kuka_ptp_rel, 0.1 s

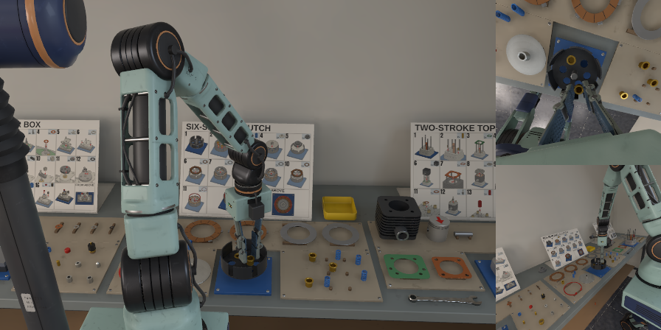R joints -14 22 -39 128 24 37 -73, 374 -125 93, 0 0 -100, 51 -86 0, 22. Torso joints 364. Base. Camera -544 -196 824, 88 7 -47, 7 -100 -2

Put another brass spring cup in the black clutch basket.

PTP_REL {A1 0.61, A2 0.69, A3 0.60, A4 -0.09, A5 0.70, A6 -0.47, A7 -0.62}
GRIP(18.0)
